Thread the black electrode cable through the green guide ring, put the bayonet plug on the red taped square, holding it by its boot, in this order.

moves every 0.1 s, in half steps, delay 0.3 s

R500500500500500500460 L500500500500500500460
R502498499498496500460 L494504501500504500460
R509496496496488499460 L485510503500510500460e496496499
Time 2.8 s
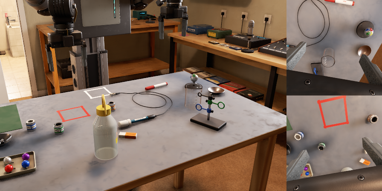C522 R434572495500600500586500551110e380484519 L536556555500600500586500551110e555477613

R518490492491476496460 L470522503498520500460e489492495
R529484488485464492460 L456532504498532500460e488498491
R541478483478450487470 L435546507498546500463e487510478
R551474477475438484500 L418556507498556500500e483520469
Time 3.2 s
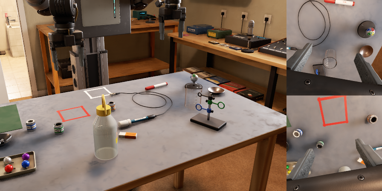C522 R435572494501600498583501556077e381483519 L534557555500600500589500547080e555476613

R558472472474428480500 L407568509498564500500e479536458
R563472470475422476500 L402572508498568501500
R565472468476420470500 L402574508496570501500
R565478470481422467500e465524492 L406574509496568501500
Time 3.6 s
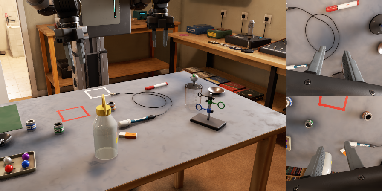C522 R445567490514598485555505584040e380481520 L519568557500600498599500512036e552478608

R567482470486422464500 L406578509498570501500
R569486469490420463500 L410582508498570501500
R569490467496424464500 L416586507497566503500
R569494467500430467500 L424586507497558503500e447558457
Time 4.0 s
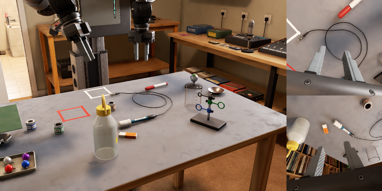C522 R459562483543589487502513599040e374484519 L498584559499600496592500462036e544487598

R564496472501440471500 L437578506498548501500e449548465
R555496478502452476500 L447566506498538501500
R539496484502468484500 L462548505500524502500
R527498490502482490500 L474530504500512502500
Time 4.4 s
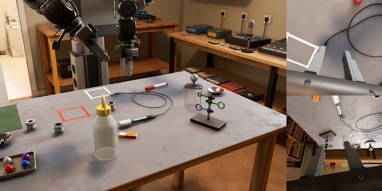C522 R473560476564576515454521586040e380493515 L481602560496600496565500424036e533499587

R515500495501492494500 L487516503
R507500497
hold
hold
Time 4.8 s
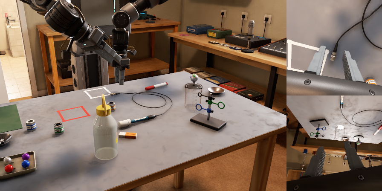C522 R481559473566569530439526575040e396502514 L473612561494600497552500415036e525507583

L502506500
L504514499500502500500
L508524500
L511532498
L511536498
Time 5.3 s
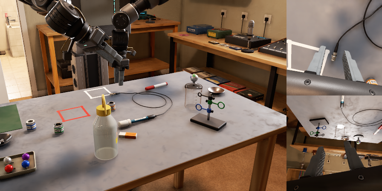C522 R481559473567568530439526575040e397503514 L473612561494600496553500415036e525508582

L509534498
L506528499
L502520500
L500514500
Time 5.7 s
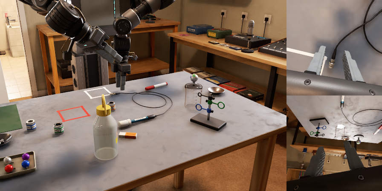C522 R481559473567568530439526575040e397503513 L475619561494600497552500414036e526513582

L500508500
L500504500
hold
hold
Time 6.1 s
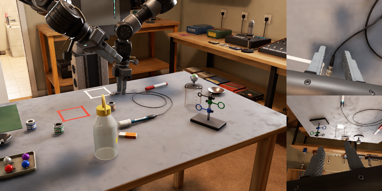C522 R481559473567568530439526575040e397503513 L476624560494600497552500414036e526518582

hold
L500500500499500498474
Le492492498
L501498502500500500500
L500498502
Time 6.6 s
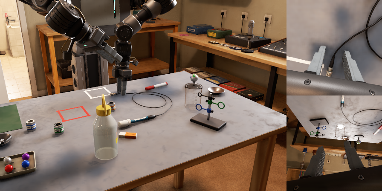C522 R481559473567568530439526575040e397503513 L476624560494600497552500414036e526518582

hold
hold
L500500500
hold
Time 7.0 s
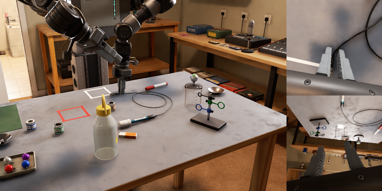C522 R481559473567568530439526575040e397503514 L476624561495600496552500415009e525517582

hold
hold
hold
hold
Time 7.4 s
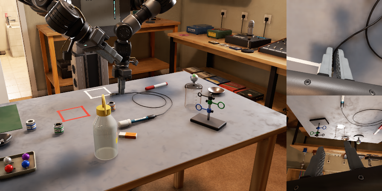C522 R481559473567568530439526575040e397503514 L476624561494600496552500414009e525517582

hold
hold
hold
hold
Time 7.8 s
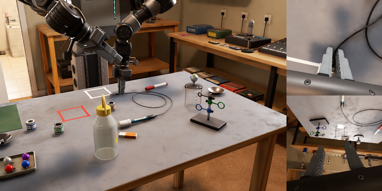C522 R481559473567568530439526575040e397503514 L476624560494600496552500414009e525517582

L500500500500500500490
hold
hold
hold
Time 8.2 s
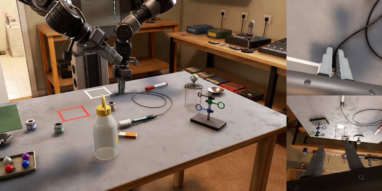C522 R481559473567568530439526575040e397503514 L476624560494600496552500415009e525517582

hold
hold
L500492500
L500484500
L500468498
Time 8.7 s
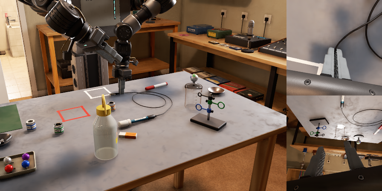C522 R481559473567568530439526575040e397503514 L476624560494600496552500415003e525517582

L501454494
L505434487499498498500e501442506
L507418479497496497500e498428510
L507406471495496497500
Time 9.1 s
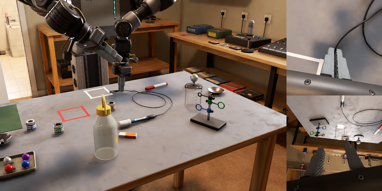C522 R481559473567568530439526575040e397503514 L476619560494600496552500414003e525514582

L508404465495496495500
L513404452493496494500
L516414442493496494500
L518424430495496497500
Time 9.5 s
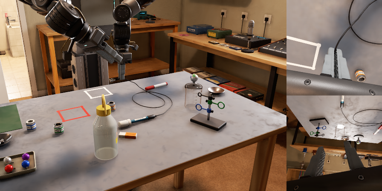C522 R481560473567568530439526575040e397503513 L477601555497600493554496416003e525501584

L520432423495496497500e470460505
L520444423493496494500
L516456434
L513468454495498497500
